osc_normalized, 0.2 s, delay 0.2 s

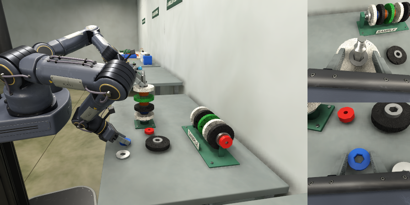R 394 -153 18, 75 9 -66, 12 -99 0, 49. L 540 8 236, 67 -34 -66, -45 -89 0, 62. Base. Camera 247 -937 467, 33 89 -32, 94 -35 0

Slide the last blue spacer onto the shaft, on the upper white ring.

[0.059, 0.066, 0.253, 0.000, 0.000, 0.000, 0.28, -0.104, 0.185, 0.079, 0.000, 0.000, 0.068, -0.07, 0.000, 0.000, 0.000]
